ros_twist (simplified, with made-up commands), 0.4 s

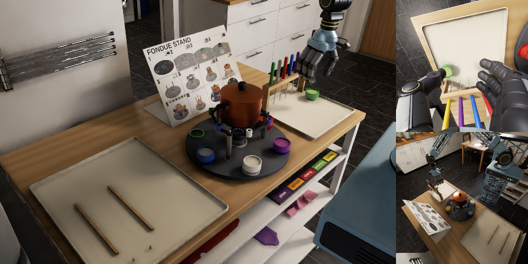R 539 -573 156, 1 4 -100, 35 94 4, 74, tips 0 -49 176, 30 47 178, 0 48 178, -30 48 178. Camera 71 637 727, 55 -61 -57, -74 -67 0

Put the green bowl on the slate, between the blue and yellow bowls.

twist: {linear: {x: 0.062, y: -0.170, z: -0.135}, angular: {x: 0.00, y: 0.00, z: 0.39}}
gripper: {position: 0.074}
thumb: {thumb_x: 0.000, thumb_y: 0.000, thumb_z: 0.000}
index: {index_x: 0.000, index_y: 0.000, index_z: 0.000}
middle: {middle_x: 0.000, middle_y: 0.000, middle_z: 0.000}
ring: {ring_x: 0.000, ring_y: 0.000, ring_z: 0.000}
